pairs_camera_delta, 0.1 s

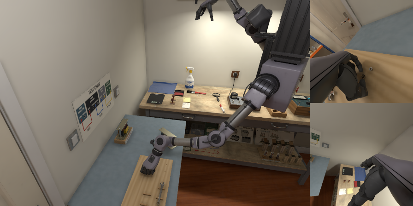R 345 -589 1271, 2 87 50, -74 -33 59, 96, tips 15 -12 123, 26 105 124, 5 106 125, -16 106 122, -40 102 103. L -38 433 1142, 2 87 50, 71 -36 60, 11, tips 16 -28 108, 22 -64 110, 5 -44 74, -11 -40 66, -27 -37 59. Base. Camera 1857, -2 -87 -50

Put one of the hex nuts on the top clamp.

R: position x=+0 y=+0 z=+0 | L: position x=-1 y=+5 z=+3 rotation rx=+0.0 ry=+0.0 rz=+0.2 grip=+1 thumb thumb_x=+0 thumb_y=+0 thumb_z=+0 index index_x=+0 index_y=+0 index_z=+0 middle middle_x=+0 middle_y=+0 middle_z=+0 ring ring_x=+0 ring_y=+0 ring_z=+0 little little_x=+0 little_y=+0 little_z=+0 | base forward=+0 left=+0 turn_left=+0.0
